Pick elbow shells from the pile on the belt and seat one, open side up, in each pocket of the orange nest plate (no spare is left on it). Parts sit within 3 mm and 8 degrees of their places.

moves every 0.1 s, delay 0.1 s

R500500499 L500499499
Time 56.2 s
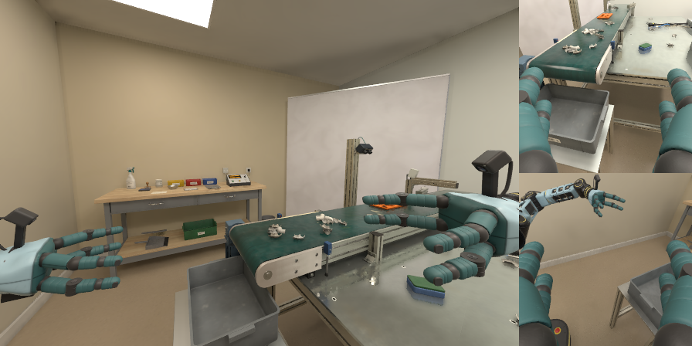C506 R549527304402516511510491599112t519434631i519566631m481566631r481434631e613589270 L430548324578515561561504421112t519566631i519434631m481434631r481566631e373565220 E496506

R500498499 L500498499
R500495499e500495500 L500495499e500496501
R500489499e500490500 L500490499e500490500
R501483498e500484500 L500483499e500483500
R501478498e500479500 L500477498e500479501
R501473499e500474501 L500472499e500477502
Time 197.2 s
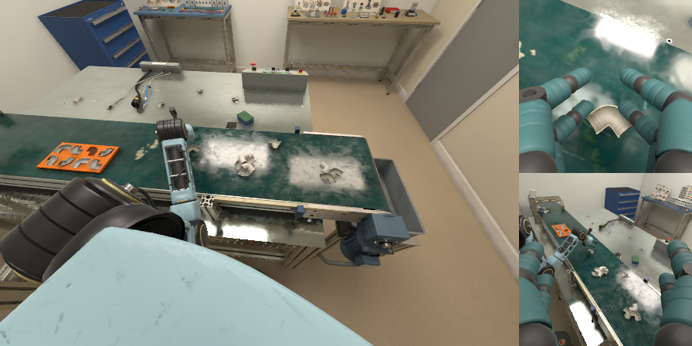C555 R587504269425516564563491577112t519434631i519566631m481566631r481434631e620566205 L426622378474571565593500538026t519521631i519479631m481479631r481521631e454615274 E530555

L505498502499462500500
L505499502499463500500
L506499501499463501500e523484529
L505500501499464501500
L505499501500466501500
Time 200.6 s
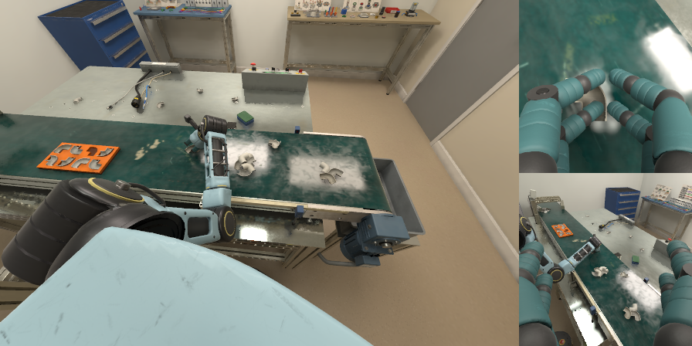C555 R586505269425516564563491577112t519434631i519566631m481566631r481434631e620566205 L432631378442571539556500583003t519511630i519492629m481491629r481510629e471610282 E530555

Lt500504502i500493503m500494503r500505503
Lt500500502i500499503m500495502
Lm500495502r500505502
Lt500497501
Lt500496500i500503500
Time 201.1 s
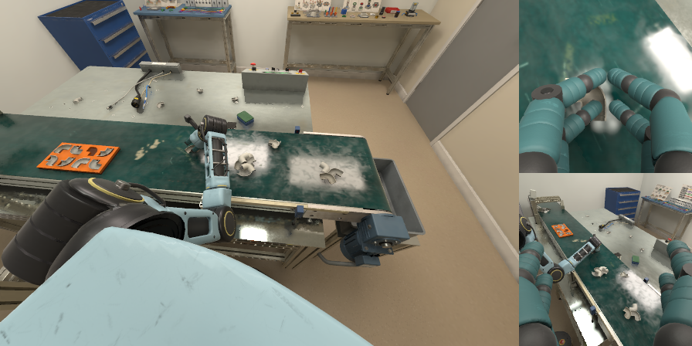C555 R586505269425516564563491577112t519434631i519566631m481566631r481434631e620566205 L432631378442572539556500583000t519509631i519493631m481489631r481512631e471610282 E530555

Lt500497500i500501500r500499500
Lt500497498i500506497m500505498r500493498
L499495500t500497498i500507497
L499485500
L497474499500502500500t500497499m500503500
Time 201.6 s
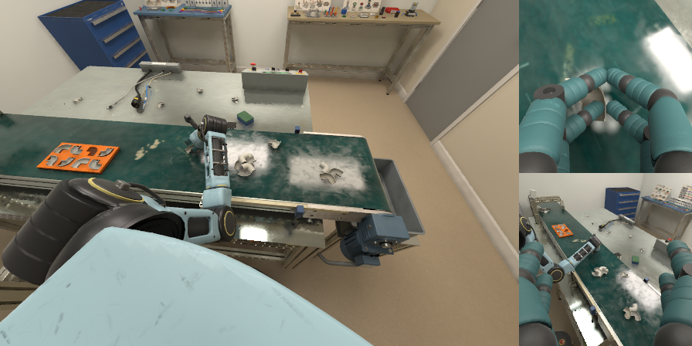C555 R586505269425516564563491577112t519434631i519566631m481566631r481434631e620566205 L432630378442572539556500583000t519507631i519495631m481491629r481508630e471610282 E530555

L492465498500506500500e496499507
L478462496499512500500e486503504
L458464493499519500500
L440473490500524499500t500497499i500505498m500502499
L428483488500527500500
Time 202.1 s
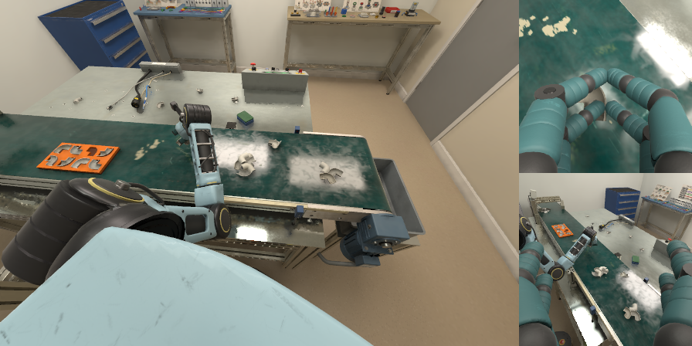C555 R586505269424516564563491577112t519434631i519566631m481566631r481434631e620566205 L424616376449572547568501573000t519507631i519495631m481492630r481507630e468611284 E530555

L422491487501528500500t500498499
L421495486501528500500e440504494
L421497486501528500500
L421498486501529500500i500504498
L420498486501529500500
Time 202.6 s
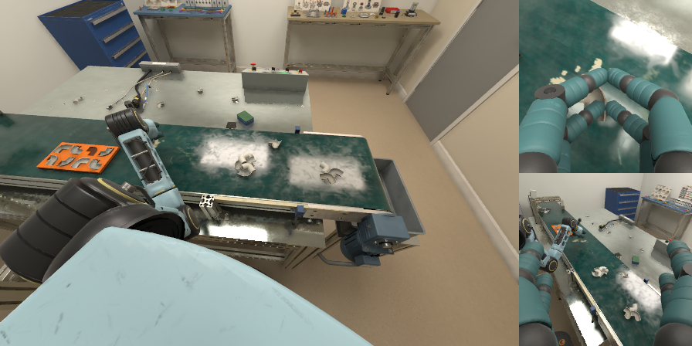C555 R587504269424516564563491577112t519434631i519566631m481566631r481434631e620566205 L393613372472573563591500540000t519508631i519495631m481492630r481507630e446613282 E530555

L420499486501528500500
L424499486501527500500
L430500486501525500500
L441500488501521500500
L455500491500516500500
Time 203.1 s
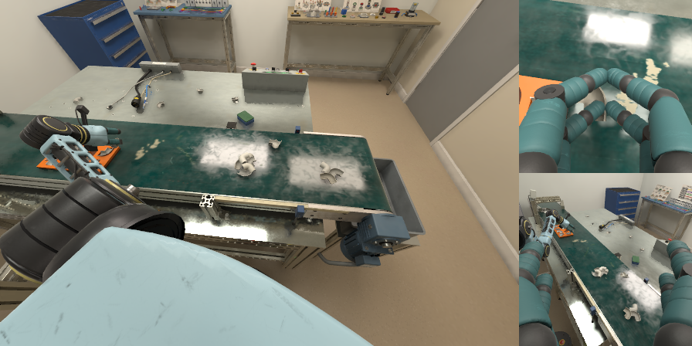C555 R587504269425516564563491577112t519434631i519566631m481566631r481434631e621566205 L362613367499572569600500501000t519508631i519495631m481492630r481507630e420604284 E530555

L470500493500510500500t500498499
hold
hold
hold
hold
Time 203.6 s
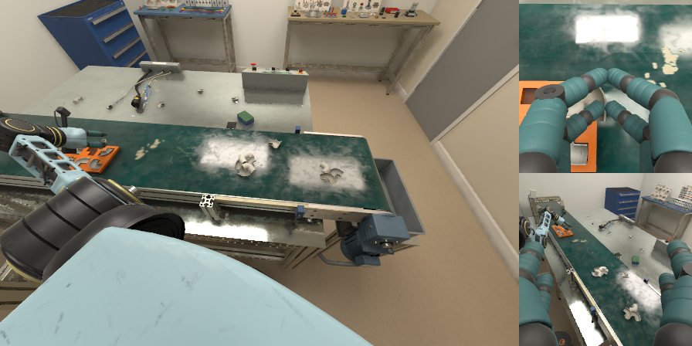C555 R587504269425516564563491577112t519434631i519566631m481566631r481434631e621566205 L352613365508572569599500489000t519508631i519495631m481492630r481507630e409595286 E530555

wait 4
L501499499
hold
Li500503498
hold
hold
B499504500
B494515500
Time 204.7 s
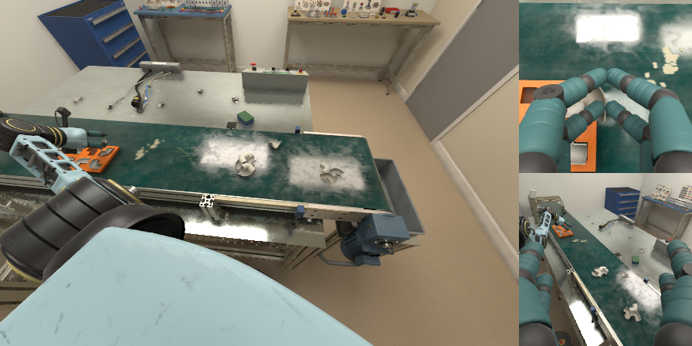C555 R587504269425516564563491577112t519434631i519566631m481566631r481434631e621566205 L352613365507572569599500489000t519508631i519495630m481492630r481507630e409595286 E530555

B489530500
B485540500
B484544501
L496502500 B485539501
B489528500
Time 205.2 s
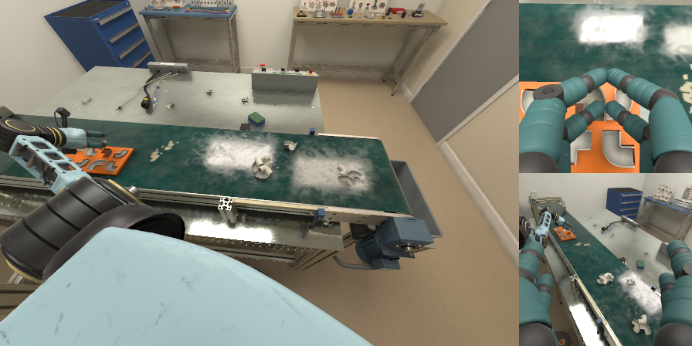C555 R586504269425516564563490577112t519434631i519566631m481566631r481434631e624566204 L353614365508572569599500489000t519508631i519495630m481492630r481507630e412595285 E530555

B495512500
hold
hold
hold
hold
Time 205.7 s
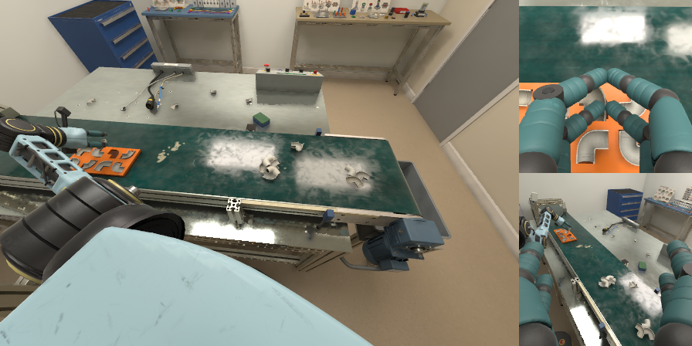C555 R587505269424515564563491577112t519434631i519566631m481566631r481434631e619566205 L352612365507572569599501489000t519508631i519495630m481492630r481507630e407596286 E530555

hold
hold
hold
hold
hold
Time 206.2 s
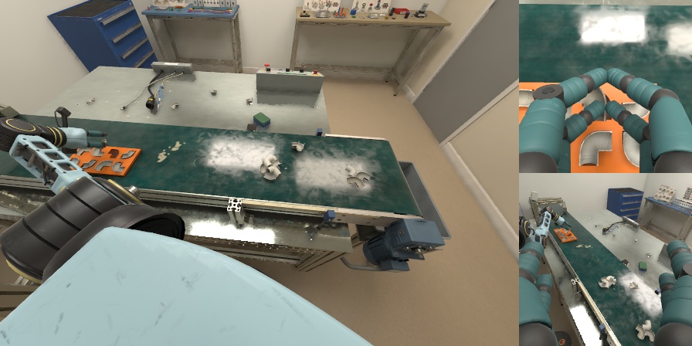C555 R587504269425516564563491577112t519434631i519566631m481566631r481434631e621566205 L353613365507572569599500489000t519508631i519495630m481492630r481507630e409595286 E530555

hold
hold
hold
hold
L502507500500499500500
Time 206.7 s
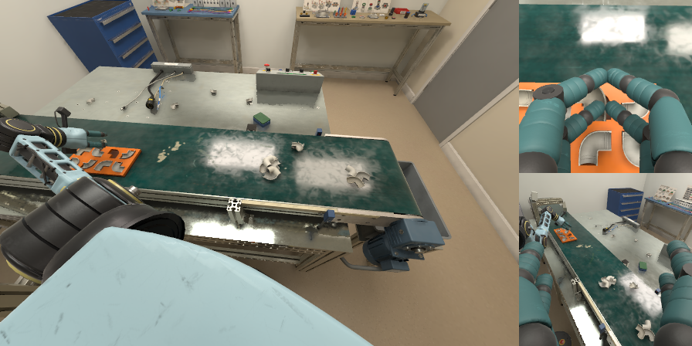C555 R587504269425516564563491577112t519434631i519566631m481566631r481434631e621566205 L352613365507572569599500489000t519508631i519495630m481492630r481507630e409595286 E530555

L503515500
L503521501500498500500
L503521501500498500500
L502515500
hold
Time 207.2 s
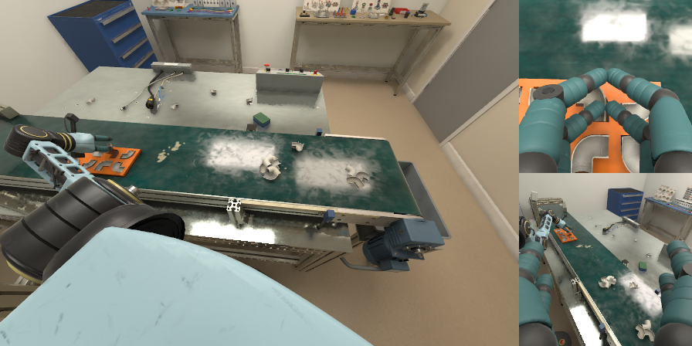C555 R587504269425516564563491577112t519434631i519566631m481566631r481434631e621566205 L353619366506572569600500491000t519508631i519495630m481492630r481507630e411597285 E530555

hold
hold
hold
L500503499
L500507499
L500511499
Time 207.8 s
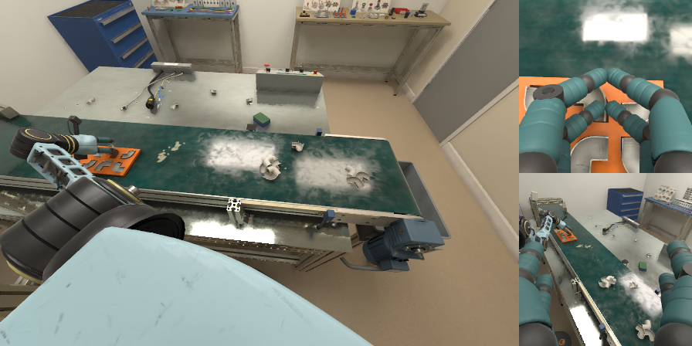C555 R587504269425516564563491577112t519434631i519566631m481566631r481434631e621566205 L353622366506572569600500492000t519508631i519495630m481492630r481507630e411598285 E530555

L500512499500499500500
L500511499
L500508499
hold
L500502499
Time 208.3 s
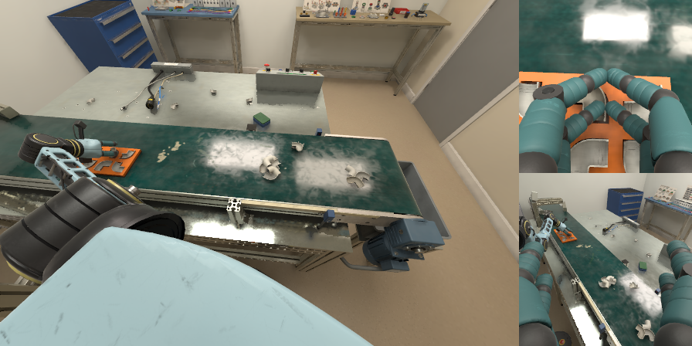C555 R587504269425516564563491577112t519434631i519566631m481566631r481434631e621566205 L353626366505572569600500492000t519508631i519495630m481492630r481507630e412599285 E530555

hold
hold
hold
L500499499t500499499
L500497499t500503500i500499500m500498500r500502500
L500491499t500510501i500489501m500492501r500508501
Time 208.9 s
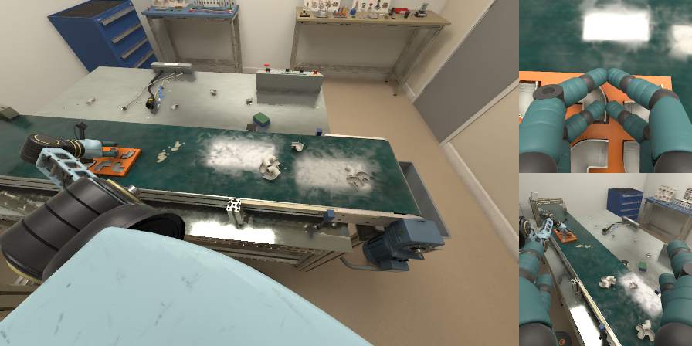C555 R587504269425516564563491577112t519434631i519566631m481566631r481434631e621566205 L353627366505572569600500493000t519508630i519495630m481492630r481508630e412599285 E530555

L500483499t500514501i500483501m500488501r500512501
L500477499m500489501r500511501
L500475498t500506500
L500482499r500504500
L500490499i500499500m500498500
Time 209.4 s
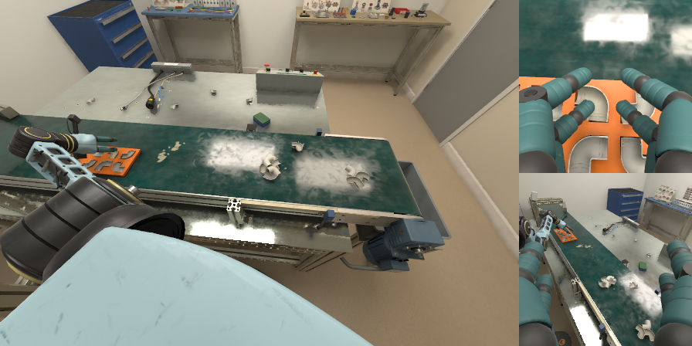C555 R587504269425516564563491577112t519434631i519566631m481566631r481434631e621566205 L353619366505572569600500493027t519522631i519479631m481480631r481520631e412598285 E530555

hold
Lt500499500i500501500
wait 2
L500489498502500500500t500512500i500488500m500488500r500512500
L500478497503500500500t500524500i500476500m500476500r500524500
L497464490504501500500t500534500i500466500m500466500r500534500
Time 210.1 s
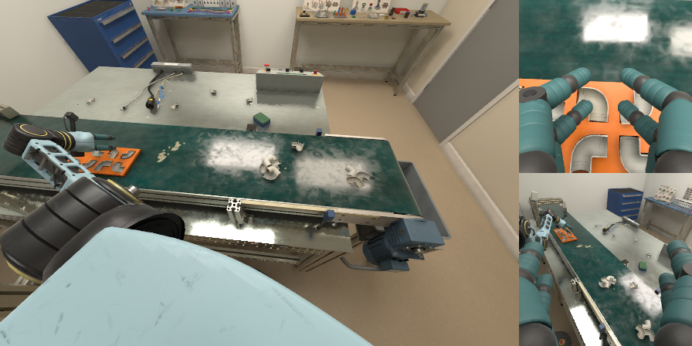C555 R587504269425516564563491577112t519434631i519566631m481566631r481434631e621566205 L353617366505572569600500493029t519523631i519478631m481477631r481523631e411597285 E530555

L493457480505501500500t500535500i500463500m500463500r500537500
L485458462506501499500t500524499i500474499
L479465445507501499500m500485499
L474476432507501499500
L472485427507501499500
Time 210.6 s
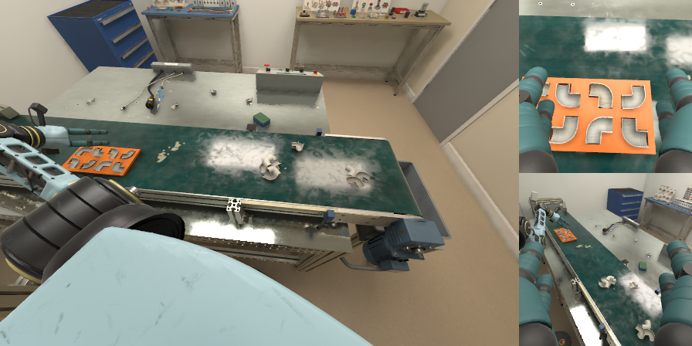C555 R587504269425516564563491577112t519434631i519566631m481566631r481434631e621566205 L349602355506566575600500492112t519565631i519436632m481435632r481565632e408596283 E530555

L473491430507501499500
L476494437506501499500e486495468
L481496450505501500500e486495465
L485496462503501500500e488494467
L491497476e493496478
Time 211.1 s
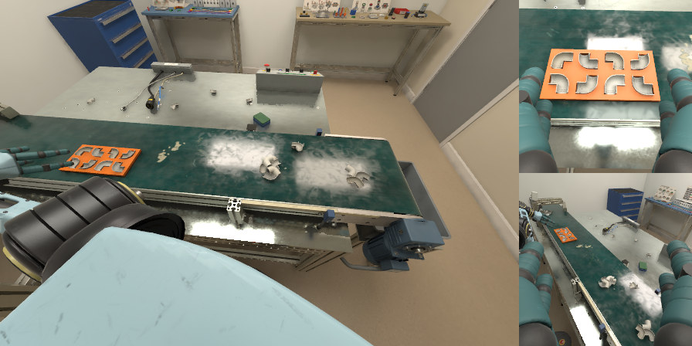C555 R587504269424516564563491577112t519434631i519566631m481566631r481434631e621566205 L339597329508558581600500490112t519566631i519435631m481434631r481566631e403595272 E530555

L495498488501500500500
hold
hold
hold
hold
